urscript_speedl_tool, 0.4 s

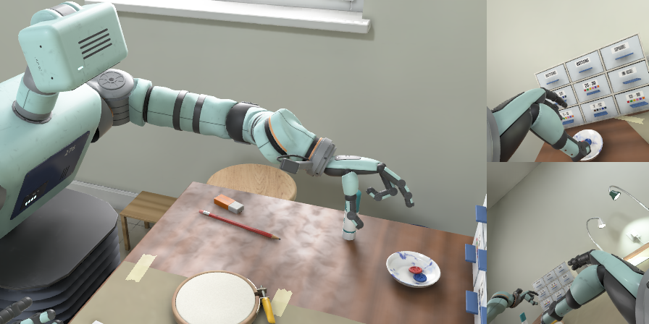R -243 445 438, 71 -9 70, 61 -41 -68, 81, tips 13 -10 103, 18 89 104, 3 90 105. L 217 454 655, 41 76 -51, -89 46 -4, 47, tips 13 1 103, 12 -81 103, 5 -36 62. Camera 571, 0 49 87, 100 0 0

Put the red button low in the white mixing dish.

speedl(in_tool([0.000, 0.000, 0.000, 0.00, 0.00, 0.00]), a=5) # right
rq_move(0) # right
set_thumb([0.000, 0.000, 0.000]) # right
set_index([0.000, 0.000, 0.000]) # right
set_middle([0.000, 0.000, 0.000]) # right
speedl(in_tool([0.046, 0.038, -0.087, 0.19, 0.42, -0.19]), a=5) # left
rq_move(104) # left
set_thumb([0.000, 0.000, 0.000]) # left
set_index([0.000, 0.000, 0.000]) # left
set_middle([0.000, 0.000, 0.000]) # left
